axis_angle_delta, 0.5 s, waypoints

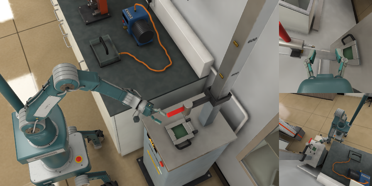R 619 -189 201, 64 -75 -14, -37 -15 -91, 52. Base. Camera 334 -702 1439, 16 48 -86, 95 -32 0

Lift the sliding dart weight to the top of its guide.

position: -0.6 -1.4 11.4; rotation: -0.12 -0.99 0.09 22.2
base: 0.0 0.0 0.0
